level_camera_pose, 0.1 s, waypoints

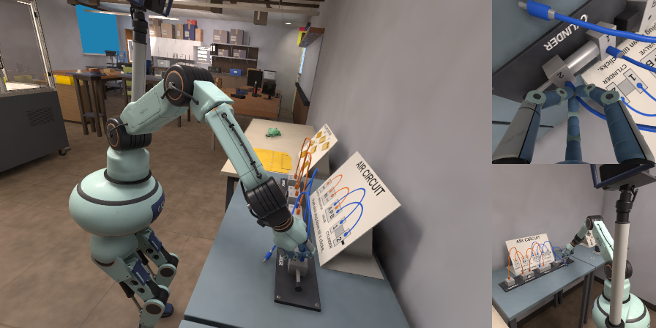R 207 485 508, 53 82 21, 76 -57 29, 5, tips 0 -10 144, 10 5 145, -9 4 145. Base. Camera 572, 4 41 91, 100 -10 0
R552621377553582521576443529005t500500500i500500500m500500500 B500500500

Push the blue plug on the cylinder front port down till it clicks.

R552621377554582522576442529000t500510495i483491490m515492491
